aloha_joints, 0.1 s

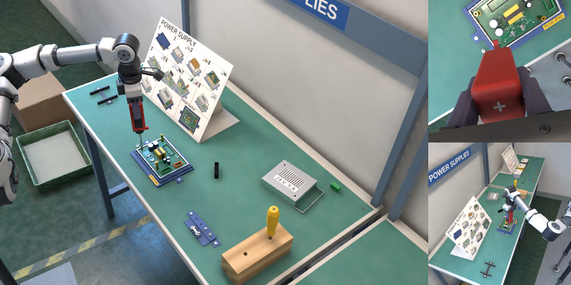R joints -75 103 76 104 74 100 -17, 681 166 200, 0 0 -100, -26 -96 0, 42. Torso joints 620. Base. Camera 374 -879 1094, 35 62 -70, 87 -49 0
[-1.302, 1.799, 1.326, 1.814, 1.284, 1.744, -0.300, 0.38, 0.620, 0.000, 0.000, 0.000]

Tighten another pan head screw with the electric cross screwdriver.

[-1.302, 1.792, 1.337, 1.818, 1.292, 1.738, -0.298, 0.29, 0.619, 0.000, 0.000, 0.000]
